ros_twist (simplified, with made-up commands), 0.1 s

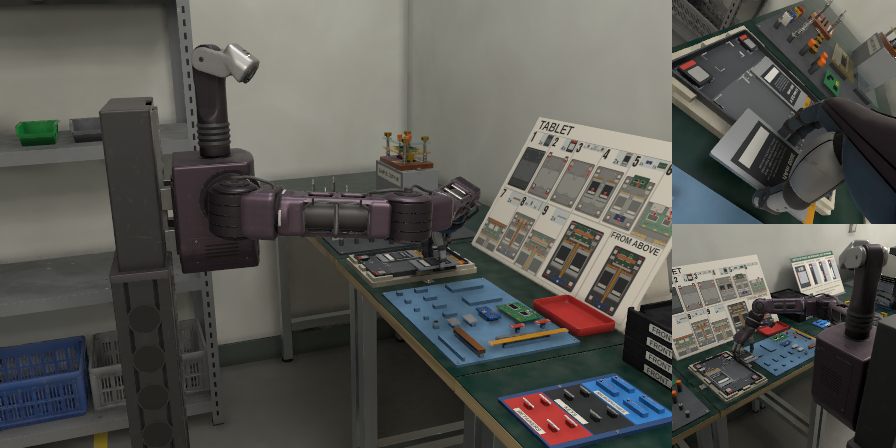R 537 27 45, 0 -1 -100, -7 100 -1, 54, tips 13 6 105, 20 72 106, 5 72 105, -8 33 50, -18 33 45. Base. Camera -13 -1329 565, 22 93 -28, 97 -23 -2

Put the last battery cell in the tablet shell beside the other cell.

twist: {linear: {x: -0.090, y: 0.168, z: 0.000}, angular: {x: 0.03, y: 0.01, z: 0.04}}
gripper: {position: 0.039}
thumb: {thumb_x: 0.000, thumb_y: 0.000, thumb_z: 0.000}
index: {index_x: 0.000, index_y: 0.000, index_z: 0.000}
middle: {middle_x: 0.000, middle_y: 0.000, middle_z: 0.000}
ring: {ring_x: 0.000, ring_y: 0.000, ring_z: 0.000}
little: {little_x: -0.003, little_y: 0.010, little_z: -0.010}
cmd_vel: {linear: {x: 0.000, y: 0.000}, angular: {z: 0.00}}
